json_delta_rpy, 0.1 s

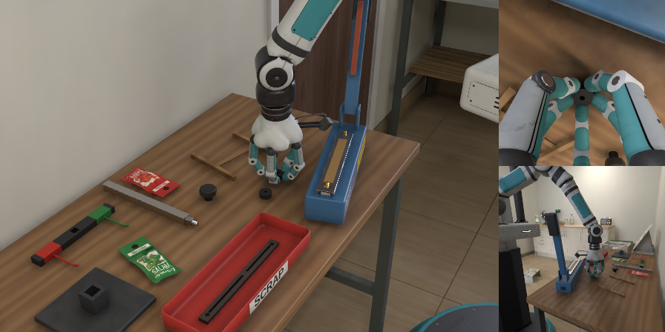R 458 372 20, 5 -8 -100, 4 100 -8, 21, tips 0 -17 145, 18 -6 146, 11 16 146, -11 15 145, -17 -5 146. Base. Camera -346 1079 731, 66 -52 -54, -63 -78 -3

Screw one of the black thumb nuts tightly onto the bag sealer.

{"arm": {"position": {"x": -0.3, "y": 0.7, "z": 9.8}, "grip": 0.04}}
